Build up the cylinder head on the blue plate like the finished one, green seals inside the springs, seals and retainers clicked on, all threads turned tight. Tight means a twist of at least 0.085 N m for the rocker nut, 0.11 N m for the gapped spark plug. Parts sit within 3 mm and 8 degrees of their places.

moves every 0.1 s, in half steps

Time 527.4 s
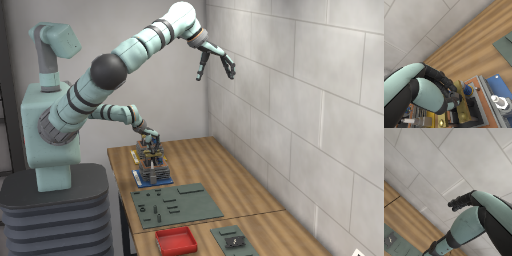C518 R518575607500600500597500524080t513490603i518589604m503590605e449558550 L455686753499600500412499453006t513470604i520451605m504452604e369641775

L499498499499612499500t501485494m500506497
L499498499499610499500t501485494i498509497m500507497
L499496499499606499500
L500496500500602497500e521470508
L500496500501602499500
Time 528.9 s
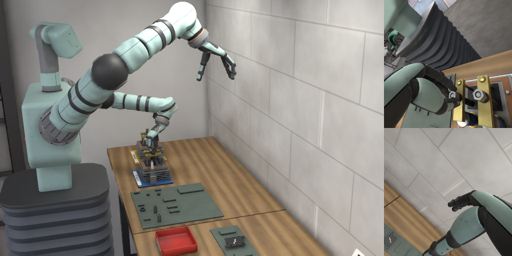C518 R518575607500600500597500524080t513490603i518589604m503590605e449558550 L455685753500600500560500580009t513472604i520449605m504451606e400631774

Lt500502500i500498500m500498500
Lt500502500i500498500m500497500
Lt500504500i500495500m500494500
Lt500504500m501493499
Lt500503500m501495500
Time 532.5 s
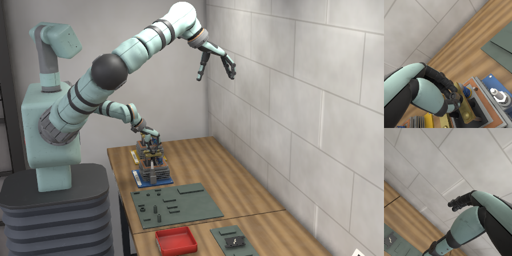C518 R518575607500600500597500524080t513490603i518589604m503590605e449558550 L455685753500600500407500463008t512473604i520452605m505453605e366632778

L497496497500502500500t502480493i498509496m499509496
L497496497500534500500t503486496i499508497m500506498
L497498497500572500500t503488496i498507497
L497498497500592500500i498508497m500506497
L497498497500596500500t502485495i498509497m499507497
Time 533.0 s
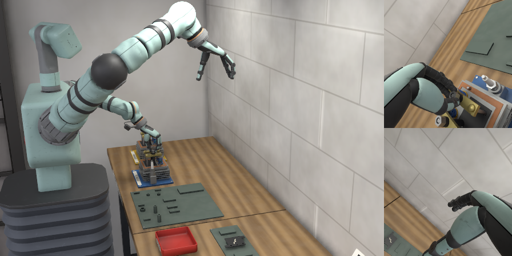C518 R518575608500600500597500524080t513490603i518589604m503590605e449558550 L455686753499600500401499517007t513471604i520451605m505453605e365622780

L497496500500594500500t501484494i498511496m499508496e521478505
L497496500500594500500t501483493i498512495
L497496497499596499500t499484494i498514495
L497496497499598499500m500505497
L496496496499598499500
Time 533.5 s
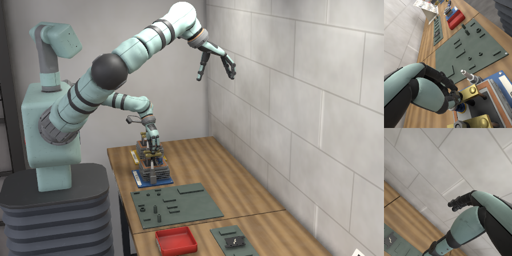C518 R518575607500600500597500524080t513490603i518589604m503590605e449558550 L455686754500600500452500588003t517469603i521450606m504456604e374625780

L497496494500594500500t496487495i497511495m500503498
L497496494500564500500t497495498i498505498m500501499
L496494496501526499500t499501500i499500500m500499501
Lt498502500i500499500m500497501
Lt498503500i500499500m500496501
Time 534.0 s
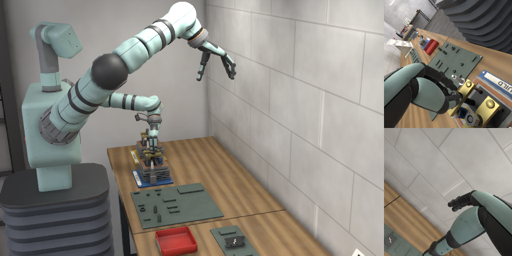C518 R518575607500600500597500524080t513490603i518589604m503590605e449558549 L455686753500600499488501599006t519471604i521448606m504457603e384629778

Lt498503500i500498500m500495501
Lt498505500i500496499m500492501
Lt497506501i500495499m501487502
Lt497504500i500497499m501485502
Lt497502501m501487502
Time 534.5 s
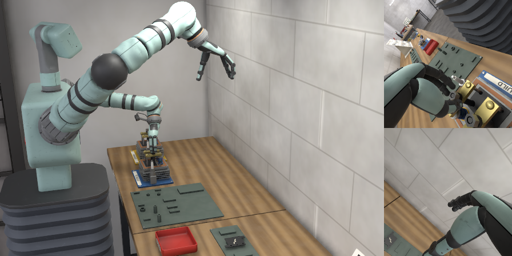C518 R518575607500600500597500524080t513490603i518589604m503590605e449558550 L455685753500600500488500599021t515477604i521443605m505443605e383629778

L497496497501496501500m501497500
L499498499501466501500t498500500m501502500
L500500500500428500500t499500500
L499498501500410500500
L497496500501406499500
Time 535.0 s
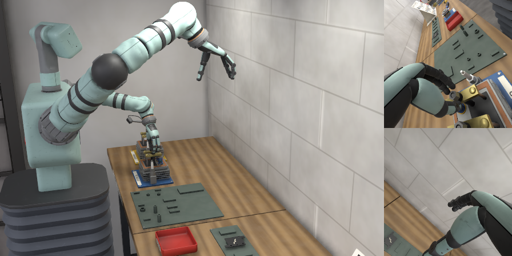C518 R518575607500600500597500524080t513490603i518589604m503590605e449558550 L455686753499600501439499579021t513478604i521443605m506443605e374626780

L496496498501406499500
L497498497500406500500
L499496496499408499500
L499496496499410499500
L500496497501408499500e489554491
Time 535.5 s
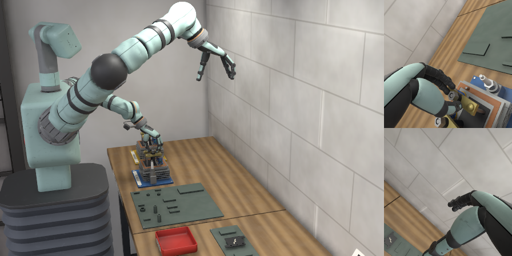C518 R518575607500600500597500524080t513490603i518589604m503590605e449558550 L454686753498600500400498504022t513478605i521443605m506444605e367619781

L500496500501406499500
L500494503502428496500
L499494501503466497500
hold
L499498499500500500500
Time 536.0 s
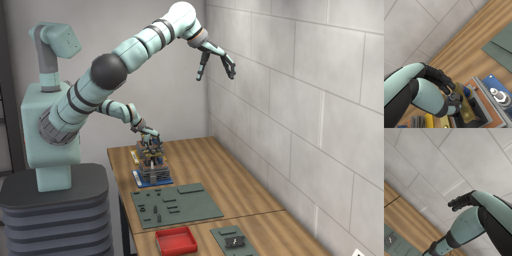C518 R518575607500600500597500524080t513490603i518589604m503590605e449558550 L455685753500600500407500463022t513478605i521443605m506444605e367630779

hold
Li499499500
Lt500495500i499504500m500505500
hold
Lt500495500m500505500
Lt500495500i500504500m500505500
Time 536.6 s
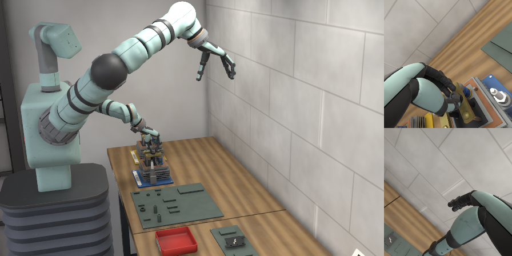C518 R518575607500600500597500524080t513490603i518589604m503590605e449558550 L455685753500600500407500463013t513473605i520447605m506449605e367630779

Lt499500500m500505500
Li500504500m500505500
Lt500501500i500504501m499500500
Lt500498499i500499500m500501499
Lt501489497i499502499m499504498
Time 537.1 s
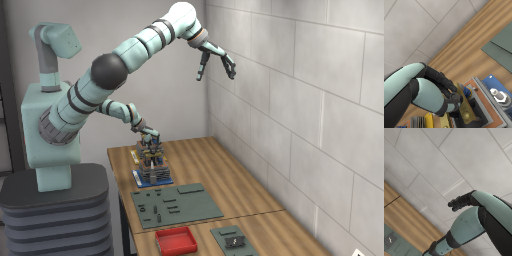C518 R518575607500600500597500524080t513490603i518589604m503590605e449558550 L455685753500600500407500463010t513474605i520450606m505452605e367630779

Lt502483495i499505497m500507497
L499498499500526500500t501488496i499505498m500506498
L499498499499566501500t501487496i499506498m500506498
L497498497499588501500t501486495m499506497
L499498496500592500500t500485495i499509497m499507497
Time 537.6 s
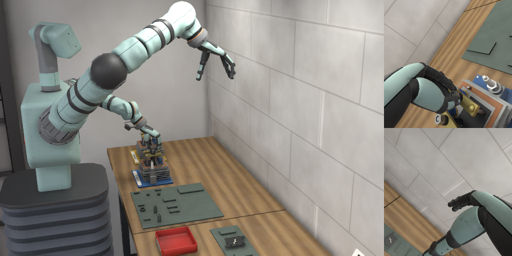C518 R518575608500600500597500524080t513490603i518589604m503590605e449558550 L454686753499600499401499512006t516470604i520449605m505454604e366620781

L499496496501590499500t498483493i499511496m500507496
L500496497501590499500t496483493i498511496
L500496497501592499500e527540497
L500494494499596499500t493484493m500504498
L497494494499598499500t491484493i498512495m500502499
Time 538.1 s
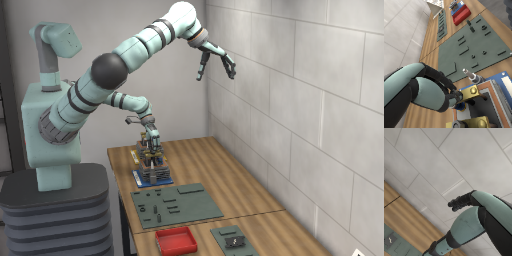C518 R518575608500600500597500524080t513490603i518589604m503590605e449558550 L455686754500600499445500584002t522468603i519448606m504458603e373622781

L496494493501598499500t488485494i498513495
L495494491501580499500t494492497i499508497
L495494491501542499500t505499499i500503499m500499500
Lt505501500i500501500m500498501
Lt503501500i500499500m500496501
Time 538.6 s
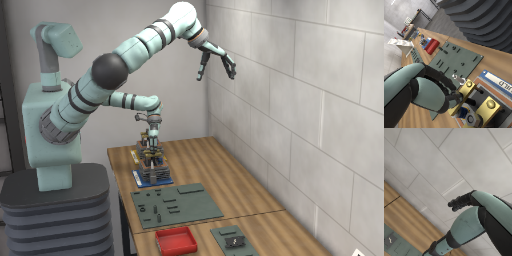C518 R518575607500600500597500524080t513490603i518589604m503590605e449558549 L455685753501600499487501599005t520471604i520447606m504459602e384628779

L494496497501502501500t502501500i500498500m500495501
L494498497t501501500i500497500m500495501
Lt497505500i500496500m500487502
Lt494507500i500498500m501484503
Lt493506500m501482504
